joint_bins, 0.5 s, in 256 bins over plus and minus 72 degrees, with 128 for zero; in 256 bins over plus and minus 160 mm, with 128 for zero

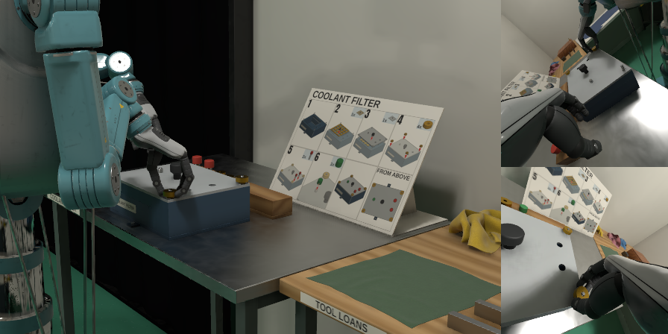R joints 3 8 -50 124 -35 -115 77, 304 -115 106, 0 1 -100, 73 -68 0, 21, tips 16 30 124, 24 64 125, 5 67 125. L joints 42 50 -51 92 90 -65 -57, 439 228 123, 0 0 -100, -16 99 0, 50, tips 15 -14 124, 22 -79 125, 4 -79 125. Torso joints 418. Base. Camera -445 -1349 511, 60 76 -24, 79 -62 0

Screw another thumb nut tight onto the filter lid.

128 128 128 128 128 128 128 122 128 104 132 129 145 130 129 147 131 128 128 128 128 128 128 128 133 128 128 128 128 128 128 128 128 128 128 128 128 128
